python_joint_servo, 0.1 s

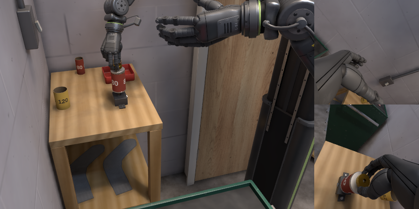R joints 80 82 -113 100 103 -33 -42, 415 -396 1020, -11 -12 -99, 68 72 -16, 25, tips 12 20 104, 20 58 106, 5 58 105, -8 34 51, -17 33 46. L joints 17 26 -13 134 48 -56 102, 478 57 1325, 17 -99 2, -95 -16 28, 81, tips 13 10 103, 18 -89 104, 3 -89 105, -11 -90 102, -24 -88 86. Torso joints 936. Base. Camera 811 508 1474, -45 -71 -54, -85 53 0
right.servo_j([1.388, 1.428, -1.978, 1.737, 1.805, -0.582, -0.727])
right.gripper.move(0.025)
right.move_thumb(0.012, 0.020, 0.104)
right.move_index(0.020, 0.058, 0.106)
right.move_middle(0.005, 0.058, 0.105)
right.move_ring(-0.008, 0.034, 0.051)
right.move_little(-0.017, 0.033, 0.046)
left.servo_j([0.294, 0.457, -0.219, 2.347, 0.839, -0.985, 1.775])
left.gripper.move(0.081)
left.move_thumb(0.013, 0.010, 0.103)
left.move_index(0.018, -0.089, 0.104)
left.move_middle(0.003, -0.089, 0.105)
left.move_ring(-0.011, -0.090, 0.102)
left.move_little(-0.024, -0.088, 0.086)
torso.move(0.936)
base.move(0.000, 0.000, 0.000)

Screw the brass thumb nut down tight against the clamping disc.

right.servo_j([1.378, 1.475, -1.992, 1.884, 1.156, -0.512, 0.301])
right.gripper.move(0.010)
right.move_thumb(0.015, 0.037, 0.100)
right.move_index(0.018, 0.047, 0.103)
right.move_middle(0.005, 0.050, 0.103)
right.move_ring(-0.009, 0.034, 0.049)
right.move_little(-0.017, 0.033, 0.044)
left.servo_j([0.294, 0.456, -0.219, 2.348, 0.837, -0.986, 1.776])
base.move(0.000, 0.000, -0.001)
